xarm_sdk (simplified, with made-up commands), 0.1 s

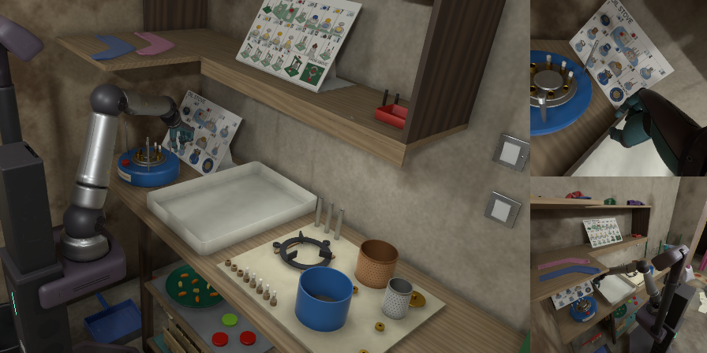R 567 304 194, 0 0 -100, 91 42 0, 11, tips 15 28 124, 15 65 126, 7 43 74, -10 40 66, -21 39 60. Base. Camera -363 -1188 1008, 61 64 -46, 75 -65 9
arm.set_servo_cartesian([567.1, 304.0, 194.3, -180.0, -0.1, 114.5])
arm.set_gripper_position(97)
arm.move_thumb(15.3, 28.1, 124.1)
arm.move_index(15.5, 65.1, 125.7)
arm.move_middle(6.6, 43.2, 74.1)
arm.move_ring(-9.8, 39.9, 65.6)
arm.move_little(-21.4, 39.0, 59.5)
base.move(0.0, 0.0, 0.0)

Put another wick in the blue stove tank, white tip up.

arm.set_servo_cartesian([562.9, 233.1, 190.0, -179.9, 0.2, 107.0])
arm.move_thumb(15.9, 27.7, 124.1)
arm.move_index(15.3, 64.9, 125.7)
arm.move_middle(6.5, 43.4, 73.9)
arm.move_ring(-9.8, 39.8, 65.6)
arm.move_little(-20.9, 39.1, 59.7)
base.move(-0.1, 0.1, 0.0)
